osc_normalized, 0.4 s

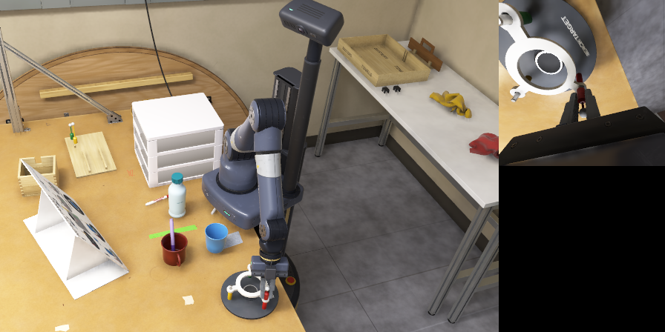R 294 438 82, 22 27 -94, -78 62 0, 15. Base. Camera 1075 1097 1407, -54 -56 -63, -76 64 9

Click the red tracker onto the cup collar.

[0.000, -0.004, 0.007, 0.000, 0.000, 0.000, 0.53, -0.001, 0.002, 0.000]
